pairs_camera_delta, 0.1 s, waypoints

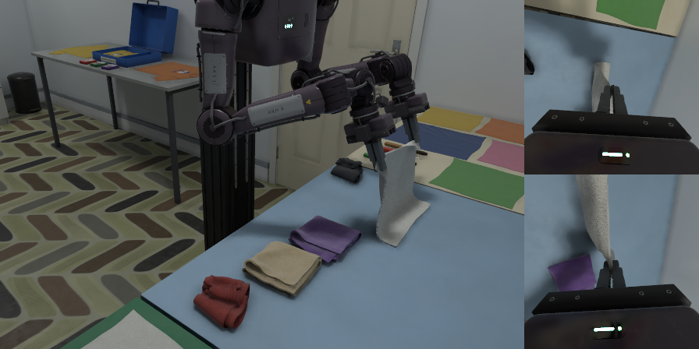R 290 -21 1053, 31 93 17, 72 -11 -69, 4. L 438 -103 1228, 31 93 18, 73 -11 -68, 5. Base. Camera 1425, 2 -90 -45

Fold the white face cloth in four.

R: position x=-20 y=+1 z=+25 rotation rx=+0.2 ry=-0.1 rz=+0.1 grip=+2 | L: position x=-19 y=+1 z=+25 rotation rx=+0.2 ry=+0.0 rz=+0.1 grip=+2 | base forward=+0 left=+0 turn_left=+0.0
